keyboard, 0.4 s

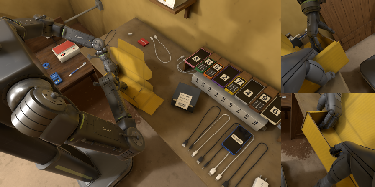R -196 790 514, -11 98 -18, 32 21 92, 81, tips 13 -11 103, 18 89 104, 3 95 104, -11 90 102, -23 88 86. L -252 797 636, -9 98 -20, -66 10 75, 3, tips 14 -31 103, 14 -48 104, 2 -46 104, -10 -46 100, -23 -47 92. Base. Camera 1668, -7 84 54, 100 9 0

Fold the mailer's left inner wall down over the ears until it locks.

R> middle 0 -3 1 L> f2 w1 k1 x3 thumb -1 -1 -1 little 0 1 0
